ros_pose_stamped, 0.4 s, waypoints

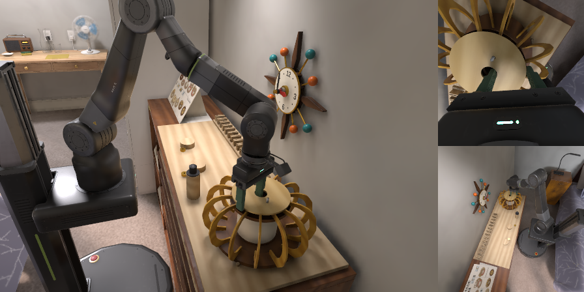R 465 -348 173, 0 1 -100, -90 -44 0, 66. Base. Camera 196 -855 655, 28 82 -49, 95 -31 4
pose: {position: {x: 0.4646, y: -0.3480, z: 0.1729}, orientation: {x: -0.849, y: 0.529, z: 0.002, w: 0.003}}
gripper: {position: 0.0664}
base: {forward: 0.0000, left: 0.0000, turn_left: 0.000}

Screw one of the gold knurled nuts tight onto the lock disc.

pose: {position: {x: 0.4649, y: -0.3481, z: 0.1788}, orientation: {x: -0.848, y: 0.530, z: 0.003, w: 0.003}}
gripper: {position: 0.0764}
base: {forward: 0.0002, left: -0.0003, turn_left: 0.000}
